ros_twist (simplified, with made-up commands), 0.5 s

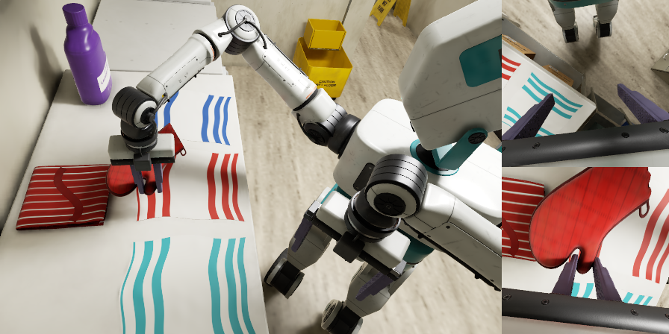R 418 -490 89, -1 -1 -100, -74 68 0, 31. L 369 -49 211, 0 0 -100, 0 100 0, 128. Camera 685 -77 765, -56 -31 -77, -61 78 13

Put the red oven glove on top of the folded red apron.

right_twist: {linear: {x: 0.104, y: -0.148, z: -0.015}, angular: {x: -0.02, y: 0.02, z: 1.21}}
right_gripper: {position: 0.020}
left_twist: {linear: {x: 0.000, y: 0.000, z: 0.000}, angular: {x: 0.00, y: 0.00, z: 0.00}}
left_gripper: {position: 0.128}
